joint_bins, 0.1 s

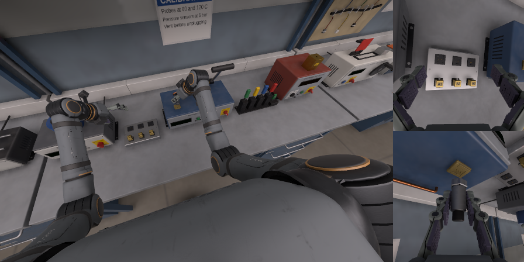R joints 27 -10 89 13 -85 -33, 647 -72 190, 48 38 -79, -62 79 0, 25. L joints 23 16 95 34 -87 -163, 624 228 186, 48 -31 -82, 10 -91 40, 106. Torso joints 878. Camera 121 -19 697, 50 -16 -85, -30 -95 0

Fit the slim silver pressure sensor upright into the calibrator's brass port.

128 128 128 128 128 128 0 128 128 128 128 128 128 255 128
